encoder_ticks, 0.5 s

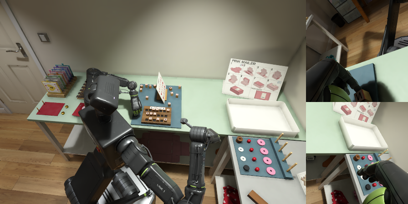R joints 32 83 10 125 87 -97 34, 360 -374 291, 0 0 -100, 100 0 0, 96, tips 15 -12 123, 21 106 124, 4 106 125, -13 107 122, -28 104 102. L joints 80 69 -96 119 115 -64 -75, 306 205 40, 0 0 -100, 41 91 0, 7, tips 15 -30 124, 16 -60 125, 7 -44 72, -10 -40 65, -21 -39 58. Torso joints 347. Base. Camera -138 -607 1107, 42 55 -72, 78 -62 -2
2407,2995,2157,3470,3036,942,2434,96,15,-12,123,21,106,124,4,106,125,-13,107,122,-28,104,102,2955,2830,953,3405,3359,1318,1198,7,15,-30,124,16,-60,125,7,-44,72,-10,-40,65,-21,-39,58,347,0,0,2048

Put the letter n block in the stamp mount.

2407,2995,2157,3470,3036,942,2434,96,15,-12,123,21,106,124,4,106,125,-13,107,122,-28,104,102,2984,2834,980,3416,3384,1283,1224,0,17,-46,119,17,-47,121,7,-44,67,-10,-40,59,-21,-40,54,347,0,0,2048
